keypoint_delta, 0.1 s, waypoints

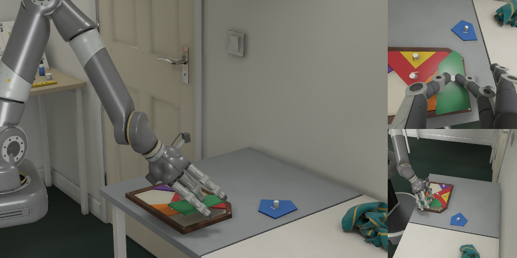R 4 738 1627, 59 77 23, 49 -11 -86, 8, tips 0 -16 175, 30 94 177, 0 16 177, -30 95 177. Camera 812, 0 32 95, 100 0 0

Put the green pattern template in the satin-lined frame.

R500505499503499492495500505t500508497i500498501m500486494r500497501
